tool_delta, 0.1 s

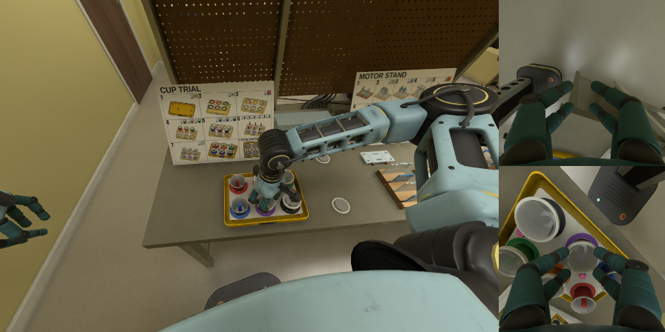R 54 483 246, 0 100 0, -67 0 -75, 33, tips 18 -25 131, 19 24 130, -19 24 131, -19 -25 131. L -509 407 133, 0 100 0, -47 0 88, 24, tips 19 20 131, 19 -20 131, -19 -20 131, -19 20 131. Base. Head -18 52. Camera 568, 0 79 61, 100 0 0

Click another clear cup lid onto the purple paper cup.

R506489471500500499511t500495500i500505500m500506500r500494500 L500500500m500500500r500500500 B500500500
